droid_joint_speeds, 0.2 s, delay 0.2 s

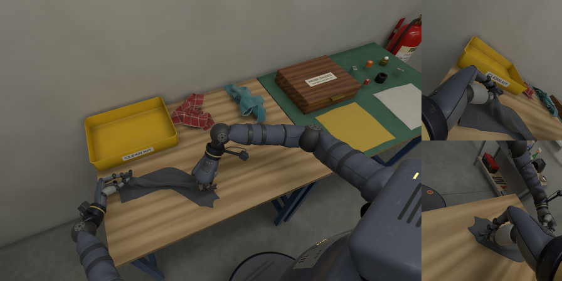R joints 68 14 -72 78 98 -74 -57, 491 66 52, -1 3 -100, -39 92 3, 0, tips 15 37 126, 24 48 125, 7 51 126, -10 43 56, -22 42 51. L joints 46 42 -41 47 141 -50 -13, 690 307 71, 12 -96 -25, -99 -12 -1, 0, tips 15 -37 126, 24 -52 126, 9 -52 128, -10 -43 56, -22 -42 51. Torso joints 652. Base. Camera 159 264 875, 49 -32 -81, -56 -83 -1

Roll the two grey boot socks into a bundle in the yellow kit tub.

[-0.07, -0.02, -0.04, 0.02, -0.06, 0.07, 0.02, 1.00, 0.000, 0.000, 0.000, 0.000, 0.000, 0.000, 0.000, 0.000, 0.000, 0.000, 0.000, 0.000, 0.000, 0.000, 0.000, -0.11, 0.04, 0.05, 0.08, 0.03, 0.02, -0.03, 1.00, 0.000, 0.000, 0.000, 0.000, 0.000, 0.000, 0.000, 0.000, 0.000, 0.000, 0.000, 0.000, 0.000, 0.000, 0.000, 0.001, 0.000, 0.000, 0.00]
